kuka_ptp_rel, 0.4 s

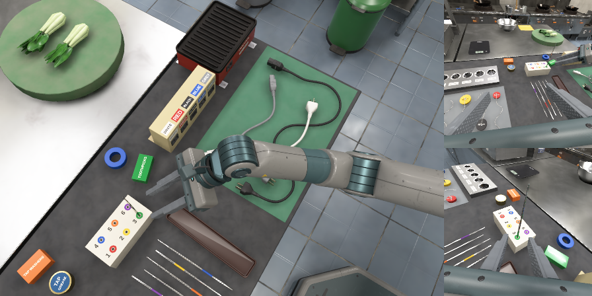R joints 45 7 -33 88 -141 73 -9, 771 42 131, 50 55 -67, 74 -67 0, 45. L joints 4 52 24 143 -115 85 32, 514 382 279, 77 -26 -59, -17 -96 21, 128. Torso joints 750. Camera 541 146 974, 19 -34 -92, -85 -53 2

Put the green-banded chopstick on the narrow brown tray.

R: PTP_REL {A1 0.70, A2 -3.36, A3 0.05, A4 -7.97, A5 -1.09, A6 -4.69, A7 -2.61}
L: PTP_REL {A1 0.20, A2 0.14, A3 -0.05, A4 0.11, A5 0.09, A6 0.12, A7 0.23}
SET_torso({t1 -1.0})
